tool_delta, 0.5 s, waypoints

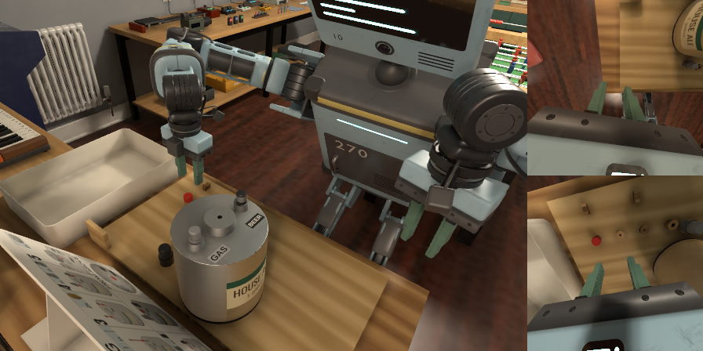R -149 488 631, 0 100 0, 83 0 -56, 42. L 249 356 330, 0 100 0, -63 0 77, 30. Base. Camera 1432, 3 61 80, 100 -5 0

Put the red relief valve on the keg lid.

R527454567500500439500 L500500500 B500500500
